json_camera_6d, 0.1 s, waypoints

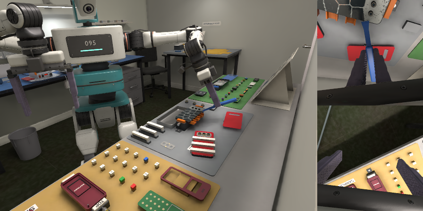R -331 7 588, 5 91 40, 96 -16 25, 128. L 255 -11 820, 45 85 28, 22 -40 89, 16. Camera 417, -5 -91 -40
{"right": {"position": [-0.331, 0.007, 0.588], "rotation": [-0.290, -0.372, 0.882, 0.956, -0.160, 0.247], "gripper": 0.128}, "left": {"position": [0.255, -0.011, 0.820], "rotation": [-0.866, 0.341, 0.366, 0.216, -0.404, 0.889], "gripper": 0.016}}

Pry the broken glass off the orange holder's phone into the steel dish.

{"right": {"position": [-0.330, 0.006, 0.588], "rotation": [-0.291, -0.372, 0.881, 0.956, -0.160, 0.248], "gripper": 0.128}, "left": {"position": [0.245, -0.008, 0.816], "rotation": [-0.867, 0.346, 0.360, 0.209, -0.402, 0.891], "gripper": 0.000}}
